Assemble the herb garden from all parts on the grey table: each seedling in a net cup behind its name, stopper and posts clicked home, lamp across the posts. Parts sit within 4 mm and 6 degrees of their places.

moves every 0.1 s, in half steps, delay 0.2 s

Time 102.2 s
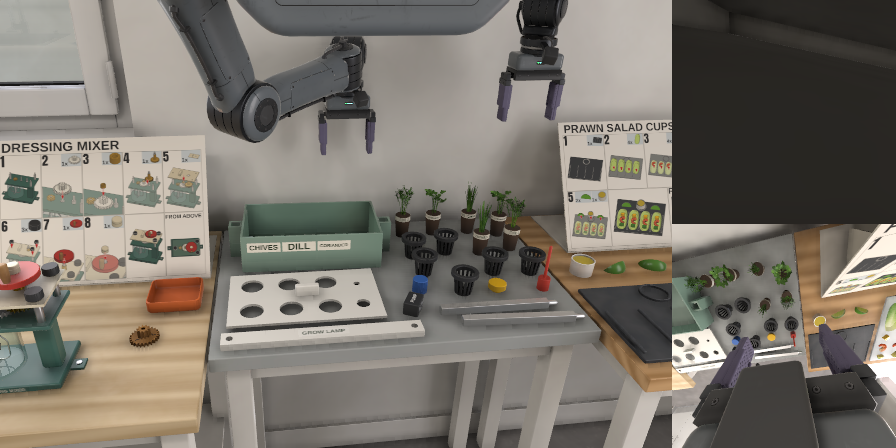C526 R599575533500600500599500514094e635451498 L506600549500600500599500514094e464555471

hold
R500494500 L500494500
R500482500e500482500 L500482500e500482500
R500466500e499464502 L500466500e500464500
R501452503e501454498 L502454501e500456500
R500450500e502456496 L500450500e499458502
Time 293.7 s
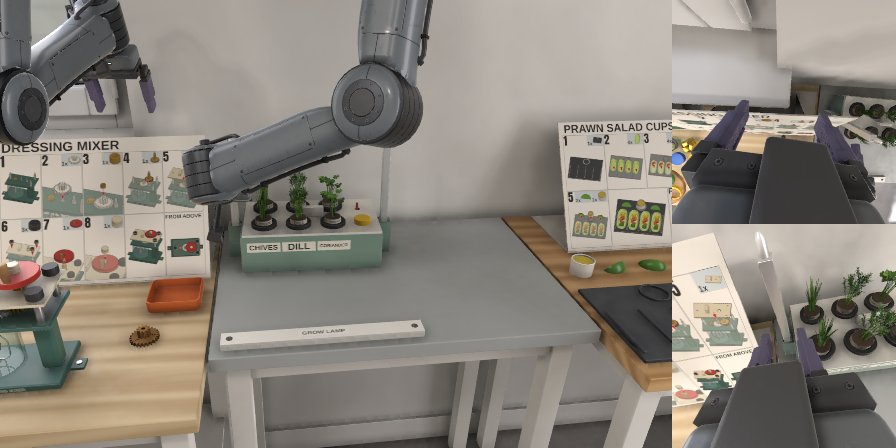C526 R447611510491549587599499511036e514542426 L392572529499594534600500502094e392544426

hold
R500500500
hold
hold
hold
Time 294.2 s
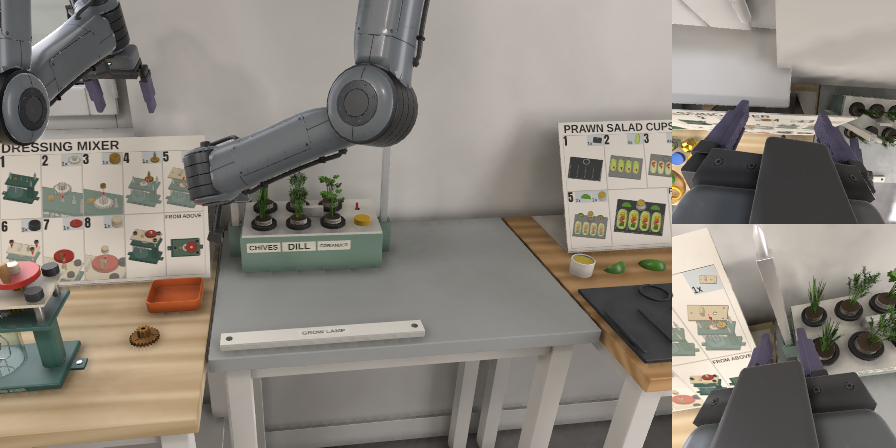C526 R447611511491549586599500511036e513543426 L392572529499594534600500502094e392544426

hold
R498500499
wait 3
R500508515
R497516530
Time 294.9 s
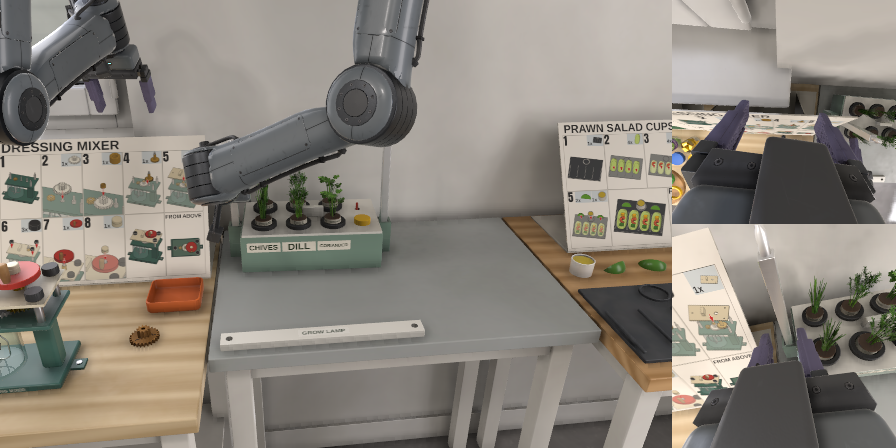C526 R446611511491549586599500511036e513543426 L392572529499594534600500502094e392544426

R497520540500502500500
R496522542
R496518533
R498512523
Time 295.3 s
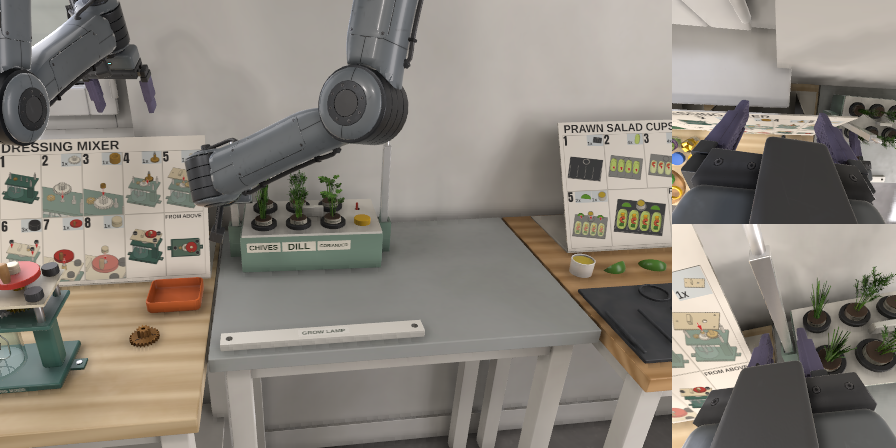C526 R445616519491549587599500510036e509544432 L392572529499594534600500502094e392544426

R498506510
hold
hold
R502500501500500500464
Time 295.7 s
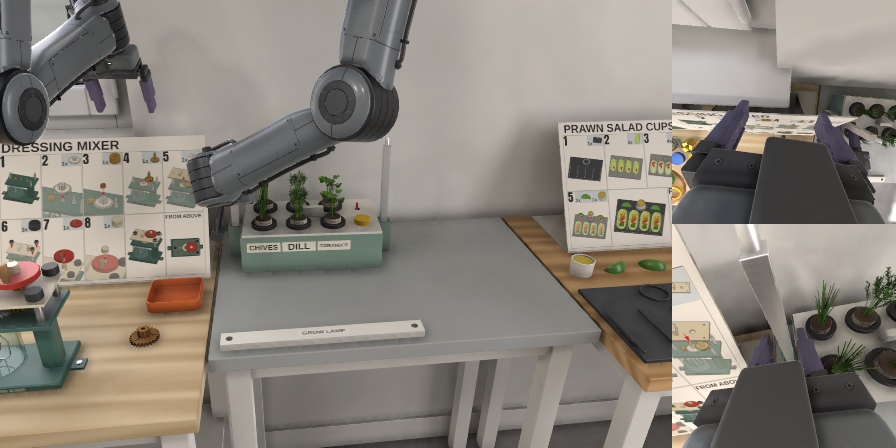C526 R445617522491549587599500510036e508544434 L392572529499594534600500502094e392544426

hold
hold
hold
hold
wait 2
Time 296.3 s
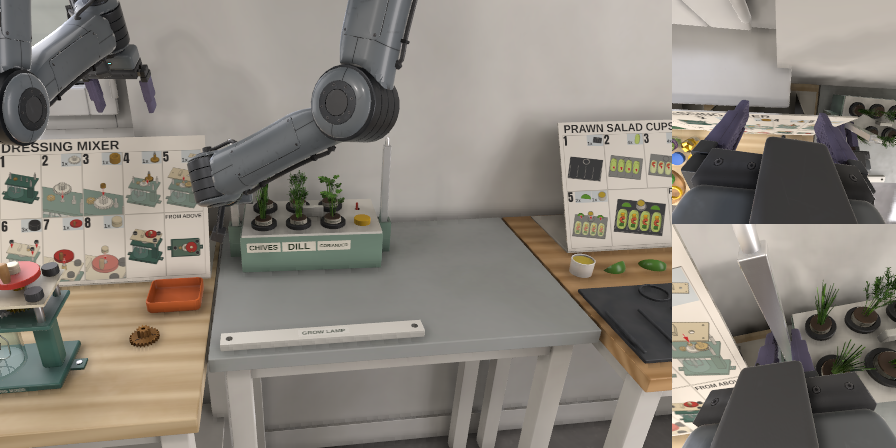C526 R445617522491549587599500510016e508544434 L392572529499594534600500502094e392544426

hold
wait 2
R500484500
R500466500
R501456498
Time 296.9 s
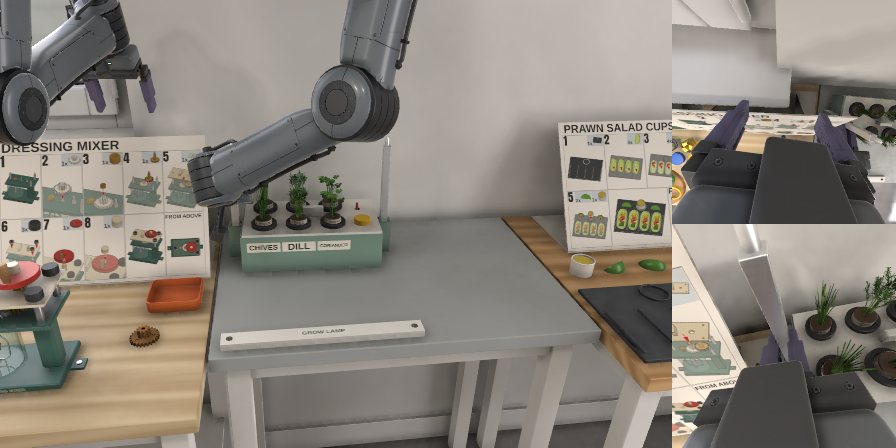C526 R445616523491549587599500510015e509544434 L392572529499594534600500502094e392544426

R501454498500498500500
R500462500e518502495
R500472500e512502499
hold
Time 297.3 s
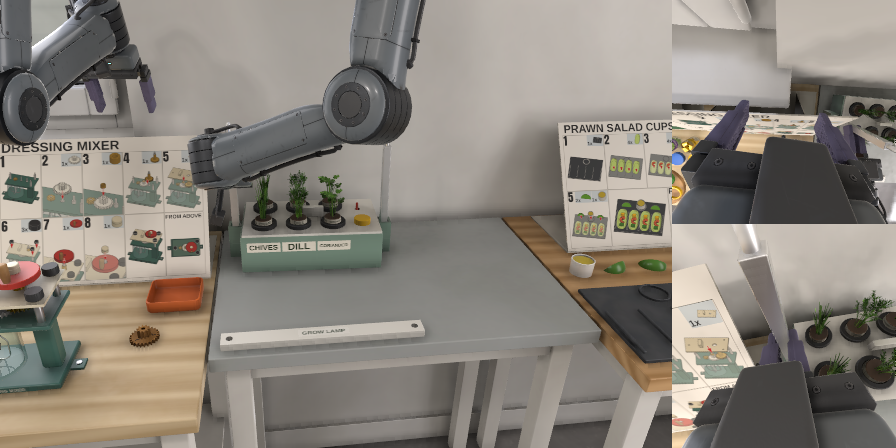C526 R445607522491550586599500511015e513544431 L392572529499594534600500502094e392544426

R500496500
hold
hold
R498512499
R498526499
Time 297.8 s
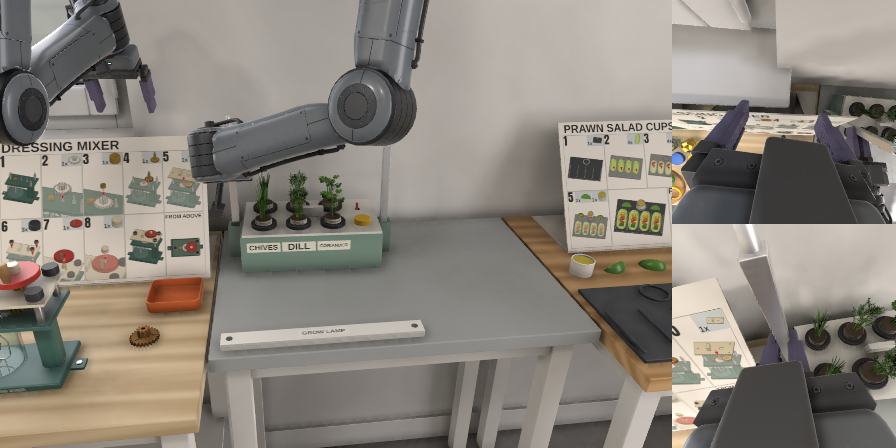C526 R445605522491550586599500511015e514544431 L392572529499594534600500502094e392544426

R498532499
R500534500
R501532498
R501530498
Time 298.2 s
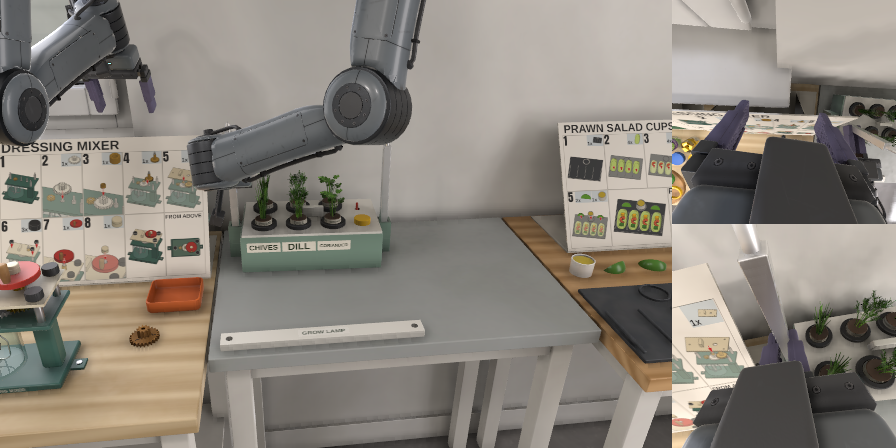C526 R445611522491549587599500511015e511544433 L392572529499594534600500502094e392544426

R501528498
R500524500
R498516499
R501514498
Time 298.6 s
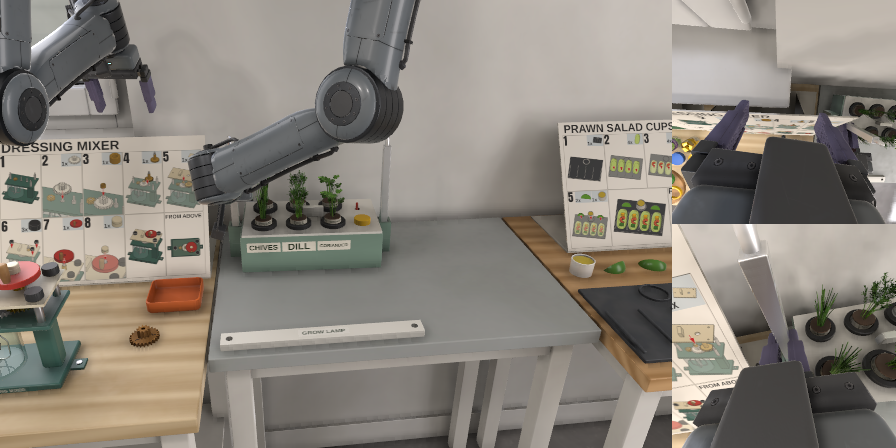C526 R445617522491549587599500511015e509544434 L392572529499594534600500502094e392544426

R501518498
R502520496
R502520496
hold
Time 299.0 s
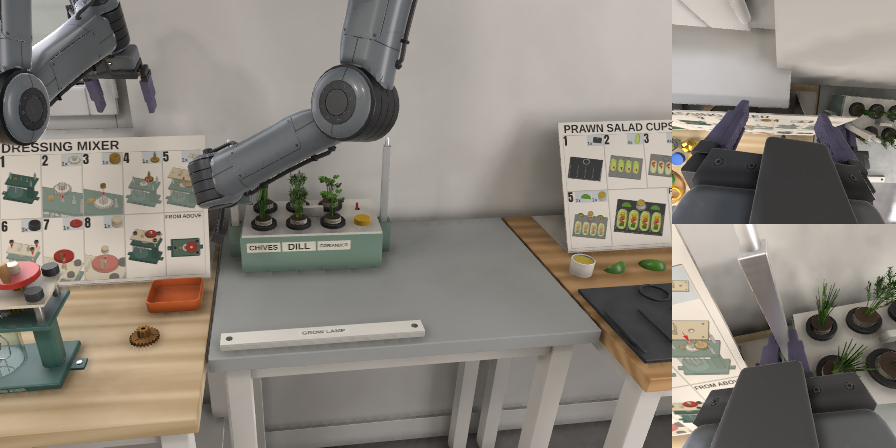C526 R445618523491548587599500511015e508544435 L392572529499594534600500502094e392544426

R502514496
R502508496
R502502496
R500498496
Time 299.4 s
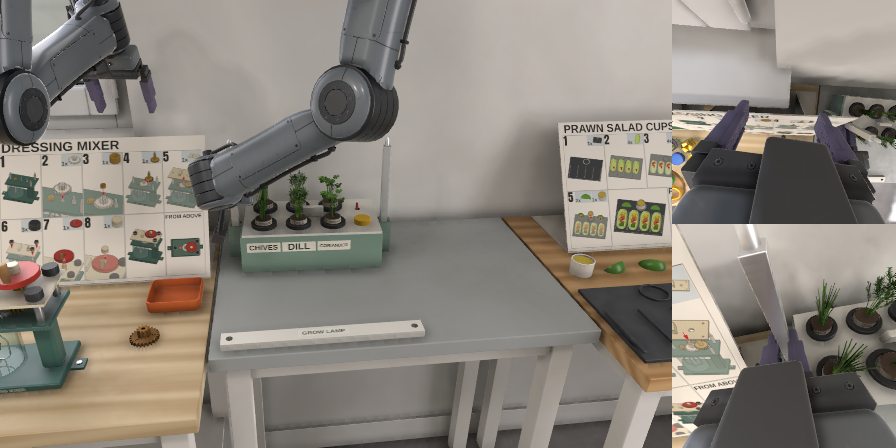C526 R445618523491547588599500511015e508544435 L392572529499594534600500502094e392544426

hold
hold
hold
hold
hold
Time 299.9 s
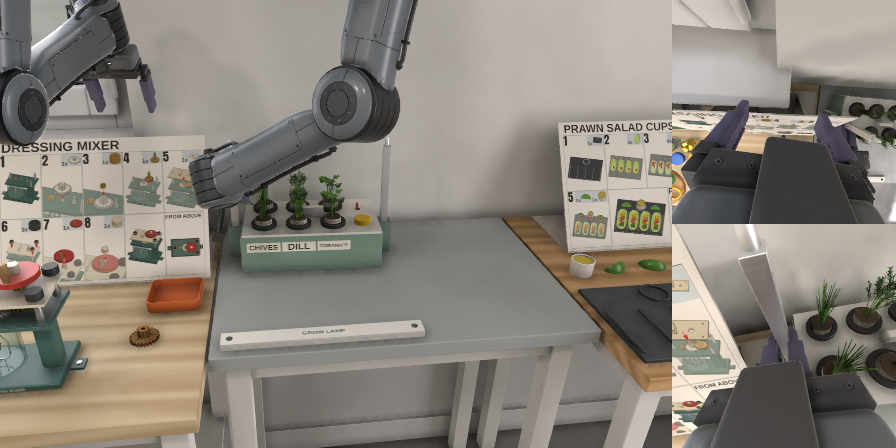C526 R445618523490548587599500511015e508544435 L392572529499594534600500502094e392544426

R500500496
R500500496498502499500
hold
hold
R502500496498502499515
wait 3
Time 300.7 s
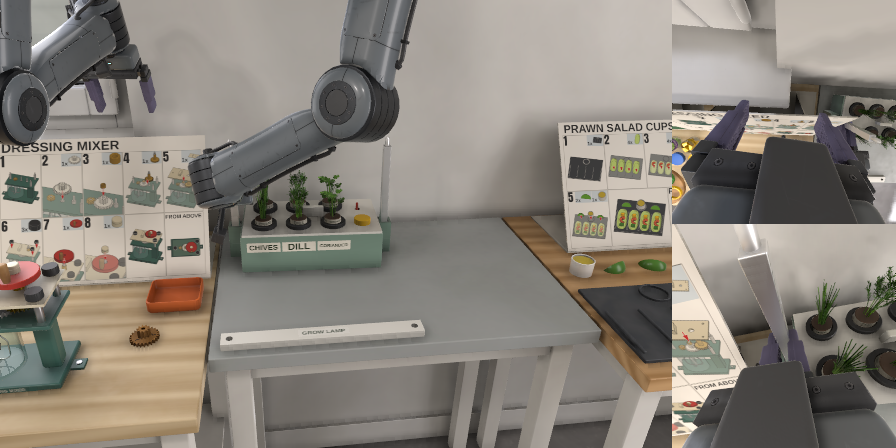C526 R445618522491549587599500511019e508544435 L392572529499594534600500502094e392544426

R499498497
R502488486
R503474470
R505450460
